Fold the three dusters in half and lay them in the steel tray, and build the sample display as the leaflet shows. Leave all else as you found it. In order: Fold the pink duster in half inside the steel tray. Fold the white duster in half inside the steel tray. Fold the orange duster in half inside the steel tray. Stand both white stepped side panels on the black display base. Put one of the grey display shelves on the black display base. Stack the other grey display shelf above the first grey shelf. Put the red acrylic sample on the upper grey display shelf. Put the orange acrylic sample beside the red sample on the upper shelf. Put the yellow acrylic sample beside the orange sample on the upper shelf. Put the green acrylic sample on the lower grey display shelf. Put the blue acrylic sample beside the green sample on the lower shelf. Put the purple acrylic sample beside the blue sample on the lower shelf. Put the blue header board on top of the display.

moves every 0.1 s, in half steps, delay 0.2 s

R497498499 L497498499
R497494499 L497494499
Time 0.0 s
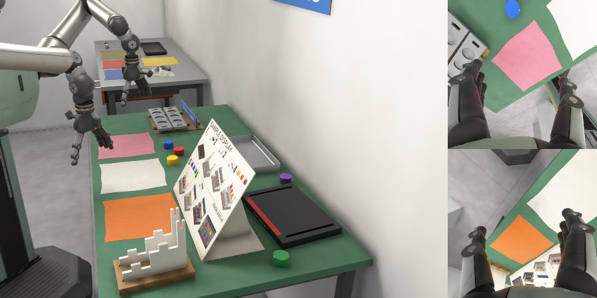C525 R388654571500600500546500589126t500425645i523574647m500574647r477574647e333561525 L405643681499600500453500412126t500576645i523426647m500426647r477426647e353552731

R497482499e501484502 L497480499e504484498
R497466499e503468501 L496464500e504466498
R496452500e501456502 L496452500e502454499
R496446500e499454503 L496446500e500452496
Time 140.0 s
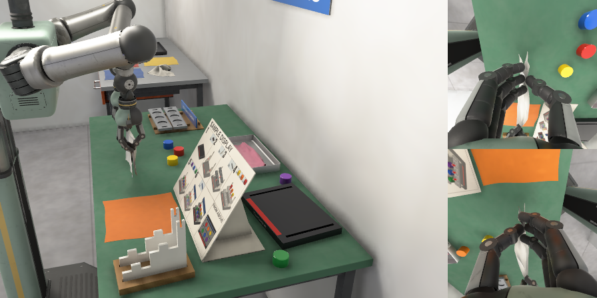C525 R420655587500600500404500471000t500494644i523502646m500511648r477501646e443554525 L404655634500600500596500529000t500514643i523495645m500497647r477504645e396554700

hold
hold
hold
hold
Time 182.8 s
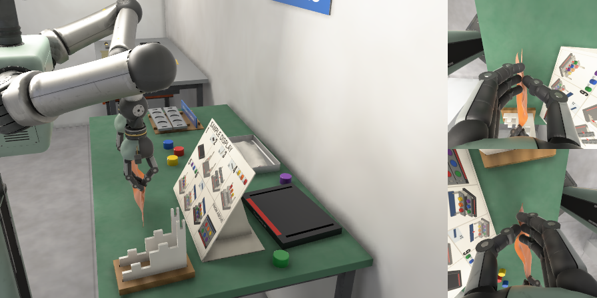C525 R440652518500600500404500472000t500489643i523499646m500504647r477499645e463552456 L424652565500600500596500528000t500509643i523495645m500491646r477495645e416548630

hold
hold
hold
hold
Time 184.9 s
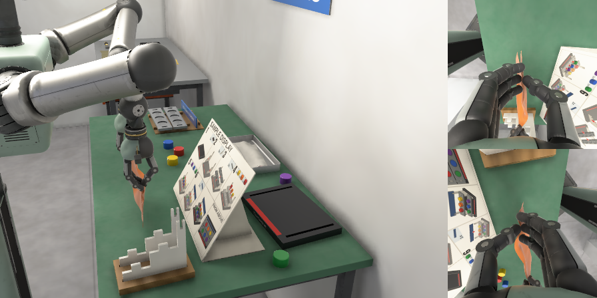C525 R440652518500600500404500472000t500489643i523499646m500504647r477499645e463552456 L424652565500600500596500528000t500509643i523495645m500491646r477495645e416548630

hold
hold
hold
hold
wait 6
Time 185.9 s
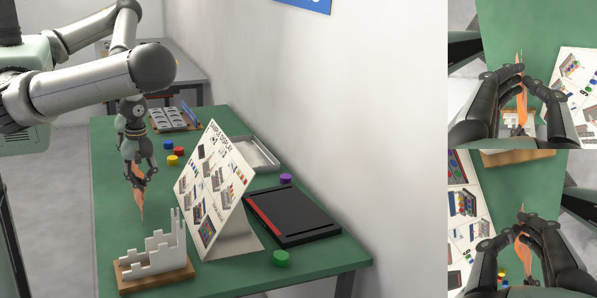C525 R440652518500600500404500472000t500489643i523499646m500504647r477499645e463552456 L424652565500600500596500528000t500509643i523495645m500491646r477495645e416548630

hold
B500501500
B502507500
B505518499
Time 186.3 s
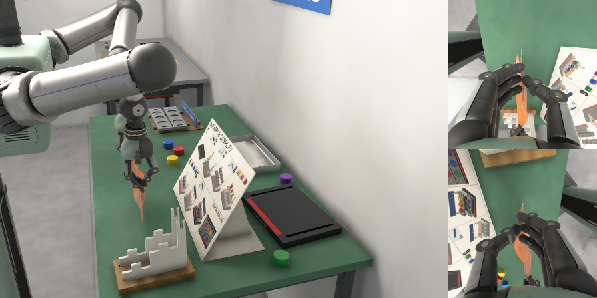C525 R440652518500600500404500472000t500489643i523499646m500504647r477499645e463552456 L424652565500600500596500528000t500509643i523495645m500491646r477495645e416548630

B509530499
B512541499
B515550499
L498500505 B517556499
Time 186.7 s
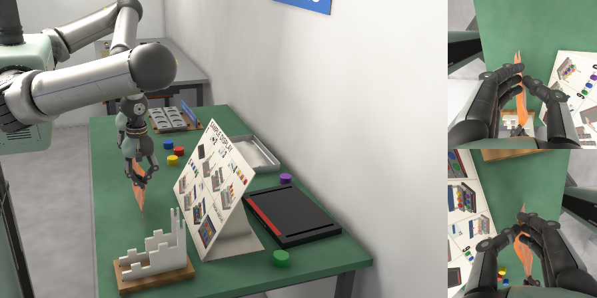C525 R440652524500600501404500472000t500489643i523499646m500504647r477499645e463552463 L424652571500600501596500528000t500509643i523495645m500491646r477495645e416548637

B518561499
B518561499
B518561498
B516556499
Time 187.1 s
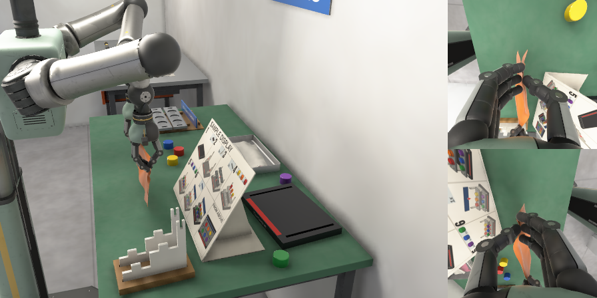C525 R440652550500600500404500472000t500489643i523499646m500504647r477499645e463552487 L424652597500600500596500528000t500509643i523495645m500491646r477495645e416548662

B514551499
B513544499
B510533499
B506522500
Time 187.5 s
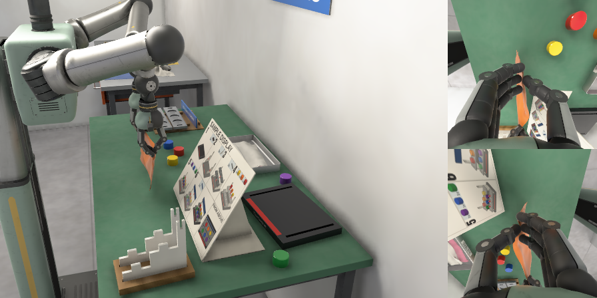C525 R439652576500600500404500472000t500489643i523499646m500504647r477499645e462552513 L424652623500600500596500527000t500509643i523495645m500491646r477495645e416548687

B503510500
B506505500
B516507500
B529514500
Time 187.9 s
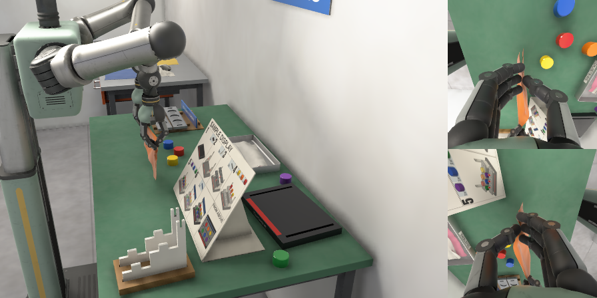C525 R439652587500600499404500473000t500489643i523499646m500504647r477499645e462552523 L424652634500600500596500527000t500509643i523495645m500491646r477495645e417548698

B538520500
B543523500
B542523501
B535518501
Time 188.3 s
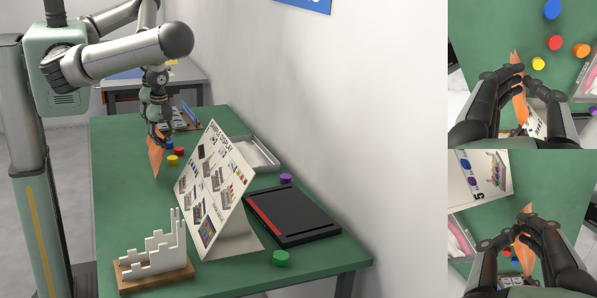C525 R448652593500600500404501473000t500489643i523499646m500504647r477499645e471552531 L433652640500600501596500527000t500509643i523495645m500491646r477495645e425548706

B525513500
B511505500
hold
hold
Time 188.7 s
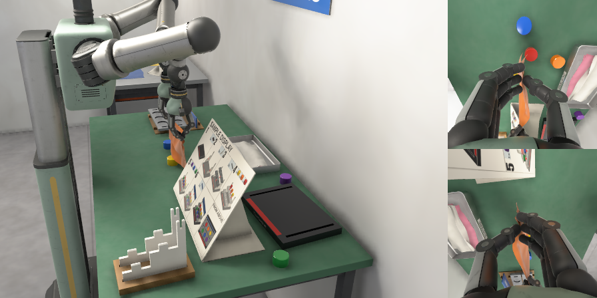C525 R462652608500600499404500472000t500489643i523499646m500504647r477499645e483551544 L446653655500600500596501527000t500509643i523495645m500492646r477495645e438547719

hold
hold
hold
hold
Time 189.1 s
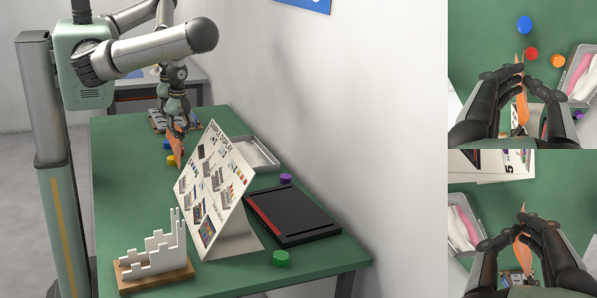C525 R461652606501600500404501472000t500489643i523499646m500504647r477499645e484551544 L445652653500600500596500527000t500509643i523495645m500492646r477495645e438547719

hold
hold
hold
hold
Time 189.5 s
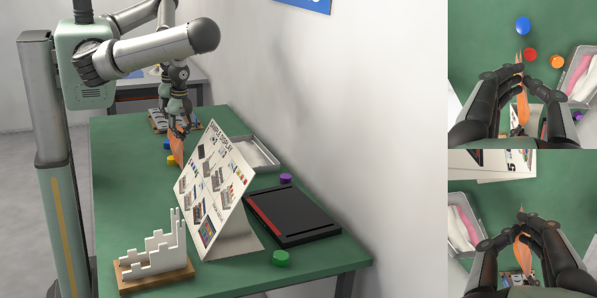C525 R462652607500600500404500472000t500489643i523499646m500504647r477499645e484552544 L446652654500600500596500527000t500509643i523495645m500492646r477495645e438548719

Rm500496499
hold
hold
Rt500503499i500501499m500497498r500502500
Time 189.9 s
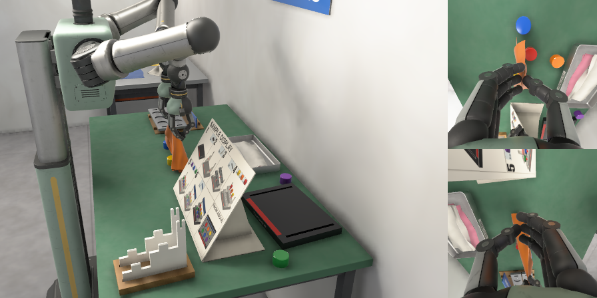C525 R461652607500600500404500472000t500490643i523499646m500503647r477499645e484552544 L446652654500600500596500527000t500509643i523495645m500492646r477495645e438548719

hold
Rt500500501i500503500m500499498r500503500
Ri500503501m500499499r500502501
Rm500498499
